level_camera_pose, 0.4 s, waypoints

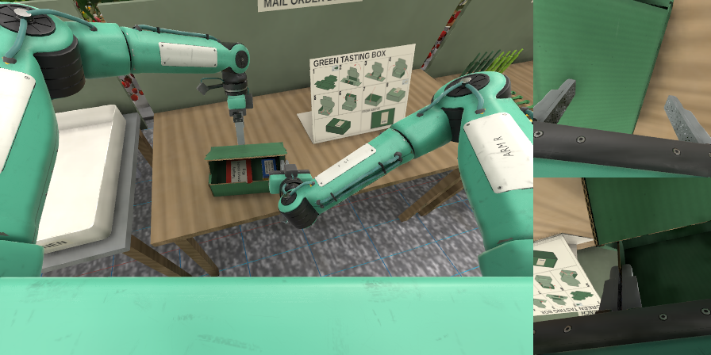R 55 525 413, -8 39 92, -100 -4 -7, 2. L -82 482 512, 4 95 -31, -10 31 95, 110. Base. Head 0 55. Camera 639, 0 82 57, 100 0 0
R514631353492539592400496493002 L480621378504595469490531595110 B500500500 E500500

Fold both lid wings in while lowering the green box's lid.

R514631353492538592400496493000 L483621378504595470490530595110
